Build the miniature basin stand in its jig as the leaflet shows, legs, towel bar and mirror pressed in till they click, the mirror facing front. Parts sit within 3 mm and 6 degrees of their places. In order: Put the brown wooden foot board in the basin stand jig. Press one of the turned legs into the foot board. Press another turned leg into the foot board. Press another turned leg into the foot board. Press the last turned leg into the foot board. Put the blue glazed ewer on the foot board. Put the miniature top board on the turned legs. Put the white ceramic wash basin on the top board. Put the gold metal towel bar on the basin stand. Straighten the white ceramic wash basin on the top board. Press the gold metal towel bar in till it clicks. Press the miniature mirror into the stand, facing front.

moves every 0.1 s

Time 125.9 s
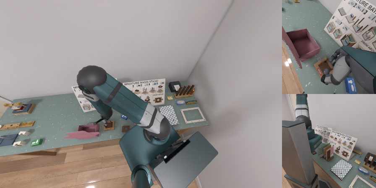C556 R420705310495590457451535580017t517525606i517569608m506543574e457563304 E468556

R495492499492516496500
R495492499492517496500
R494491499492517495500
R494491499493517495500
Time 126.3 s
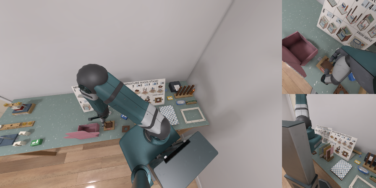C556 R418702309489585449474547584017t517525606i517569608m506543574e459560302 E468556

R495492499493517495500
R495492499494517495500
R494491499494517495500
R495491499495517494500
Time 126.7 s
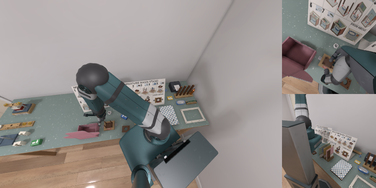C556 R415698308481581445499556583017t517525606i517569608m506543574e460558301 E468556

R495491498495517494500
R495491498496517494500
R494490498496518494500
R494491498497518493500
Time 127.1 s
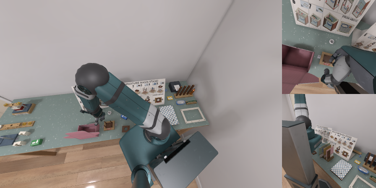C556 R413694308474580446525560576017t517525606i517569608m506543574e461557299 E468556

R494491498497517493500
R494491498498517493500
R494490497498517493500
R494490497499517493500
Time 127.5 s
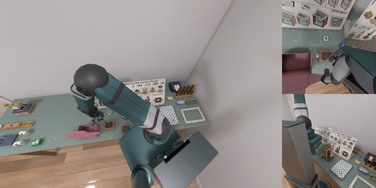C556 R410690307468581450550559564017t517525606i517569608m506543574e461556297 E468556

R494490497499517492500
R494491498500518492500
R493491497501517492500
R494490497501517492500
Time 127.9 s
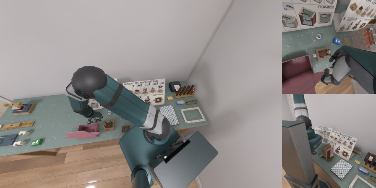C556 R407686306466584458571552548017t517525606i517569608m506543574e460557295 E468556

R494489497502517492500
R493490498502517492500
R493490498503517492500
R493490497503517492500
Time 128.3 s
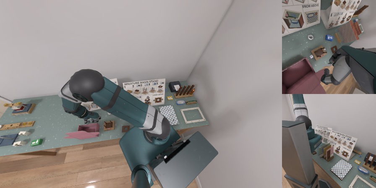C556 R405682305466589468584543532017t517525606i517569608m506543574e458558294 E468556

R493490497504516491500
R493490497504516491500
R493491497505515492500
R493492498505514492500
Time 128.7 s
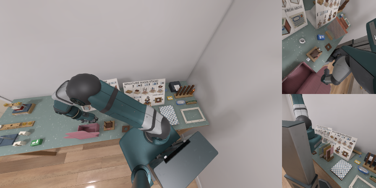C556 R402678304473595483595529510017t517525606i517569608m506543574e455561292 E468556

R495493499504511494500
R497495499503508496500
hold
hold
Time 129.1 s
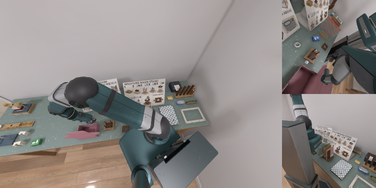C556 R400676304477597491597523499017t517525606i517569608m506543574e453564291 E468556

R500500501500500500500
hold
hold
B499500495
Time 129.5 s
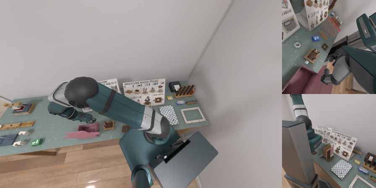C556 R400676304477597490597523499017t517525606i517569608m506543574e453564292 E468556

B497500487
B494500476
B491500467
B489500457
